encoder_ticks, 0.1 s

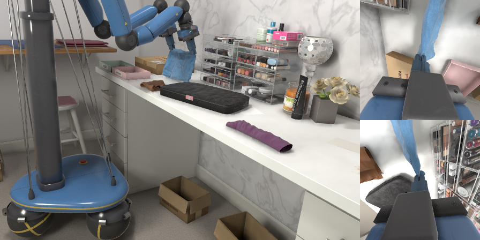R joints -5 14 110 -2 -103 -86, 564 -184 930, 36 0 -93, 93 -1 36, 2. L joints -25 19 102 -9 -102 -68, 565 26 929, 36 -1 -93, -93 -1 -36, 4. Torso joints 672. Base. Camera -353 -1533 1126, 51 80 -32, 85 -52 6
1997,2203,3304,2027,876,1073,2,1764,2269,3203,1951,891,1275,4,672,0,0,2048

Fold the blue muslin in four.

1996,2189,3305,2028,873,1074,4,1762,2257,3205,1957,887,1280,5,672,0,0,2048
